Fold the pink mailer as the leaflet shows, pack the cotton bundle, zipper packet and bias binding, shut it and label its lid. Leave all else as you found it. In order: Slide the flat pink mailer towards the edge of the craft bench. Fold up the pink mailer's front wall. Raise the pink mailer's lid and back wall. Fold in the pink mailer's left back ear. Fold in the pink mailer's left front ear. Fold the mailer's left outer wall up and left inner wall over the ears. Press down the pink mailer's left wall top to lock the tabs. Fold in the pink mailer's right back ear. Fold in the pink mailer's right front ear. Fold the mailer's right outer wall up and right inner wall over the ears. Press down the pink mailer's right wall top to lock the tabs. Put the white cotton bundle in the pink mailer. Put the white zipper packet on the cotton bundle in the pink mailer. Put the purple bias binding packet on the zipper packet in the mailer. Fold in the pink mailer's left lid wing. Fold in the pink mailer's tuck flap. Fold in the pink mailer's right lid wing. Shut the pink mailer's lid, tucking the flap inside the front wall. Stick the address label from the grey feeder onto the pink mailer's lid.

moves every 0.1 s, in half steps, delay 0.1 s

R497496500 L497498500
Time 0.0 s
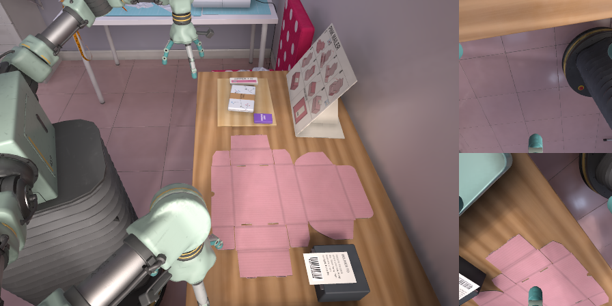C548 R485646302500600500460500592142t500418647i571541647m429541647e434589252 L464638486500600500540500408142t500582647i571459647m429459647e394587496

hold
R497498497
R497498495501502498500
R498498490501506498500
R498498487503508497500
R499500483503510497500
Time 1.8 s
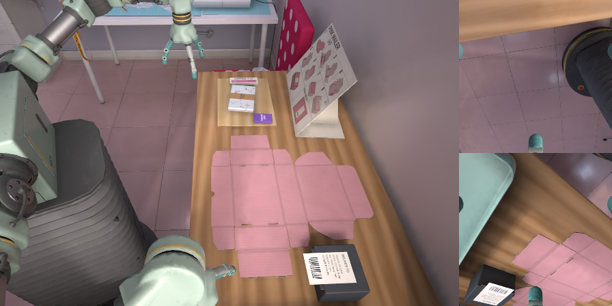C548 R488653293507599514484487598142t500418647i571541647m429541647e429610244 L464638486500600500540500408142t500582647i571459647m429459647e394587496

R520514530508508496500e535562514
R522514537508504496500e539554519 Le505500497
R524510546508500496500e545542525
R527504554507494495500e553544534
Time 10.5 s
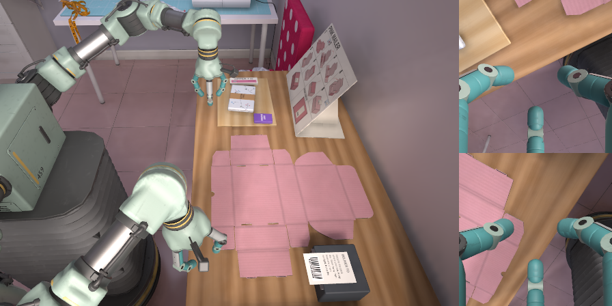C548 R487652318521598501402521503050t500467646i528516647m472516647e428611267 L486649451500600500506500400049t500533647i528484646m472484646e424597484

R578530529513500482500 L560532491498450477500
R605542539517500477500 L585546486495434469500
R613544540518500476500 L591546485492430469500
R610542540518498476500 L588546485489430467500
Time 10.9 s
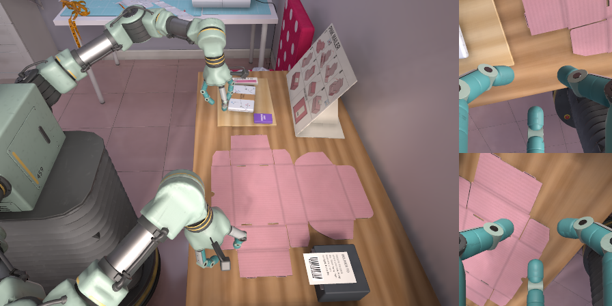C548 R501658323530595508405530505050t500467646i528516647m472516647e432617271 L498655450513599500535496406049t500533647i528484646m472484646e427602483

R608542539516498475500 L585544486486432467500
R607542541518500473500 L585544486482434466500
R610542540518500473500 L588544485479434466500
R610542540519500474500 L588544485474434465500
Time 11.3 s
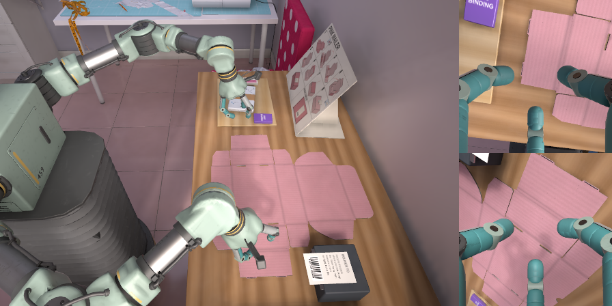C548 R522666331543588519410543508050t500467646i528516647m472516647e439627279 L515664447532595501569478431049t500533647i528484646m472484646e433611479

R611542539518500473500 L588544485472436465500
R608544539518500473500 L588544485469438466500
R600546537516500475500 L587546487466440466500
R569556527513500482500 L584548487464442465500
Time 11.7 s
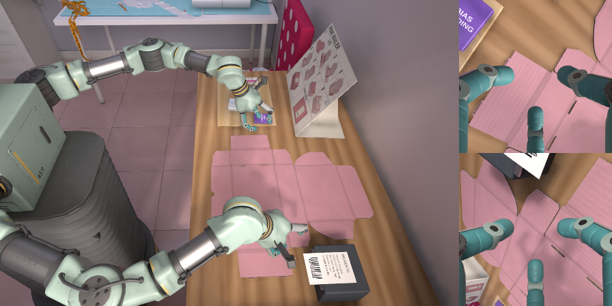C548 R543674339556578528417555513050t500467646i528516647m472516647e445637291 L533672444550586502582453469049t500533647i528484646m472484646e438623474

R538560514 L576550488465448467500
R512544505 L550554490477466478500
L524554494489484488500
L506538500
